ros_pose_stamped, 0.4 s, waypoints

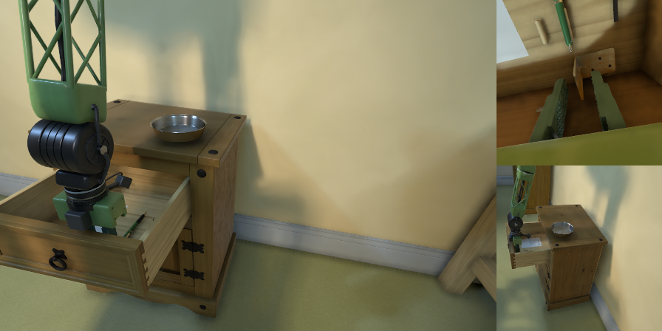R 597 -10 515, 0 0 -100, 3 -100 0, 33. Base. Camera 278 -343 944, 87 10 -48, 16 -98 8
pose: {position: {x: 0.5975, y: -0.0097, z: 0.5148}, orientation: {x: 1.000, y: 0.013, z: -0.002, w: 0.000}}
gripper: {position: 0.0330}
base: {forward: 0.0000, left: 0.0000, turn_left: 0.000}

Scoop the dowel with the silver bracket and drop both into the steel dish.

pose: {position: {x: 0.5975, y: -0.0098, z: 0.5118}, orientation: {x: 1.000, y: 0.013, z: -0.002, w: 0.000}}
base: {forward: 0.0000, left: -0.0002, turn_left: 0.000}
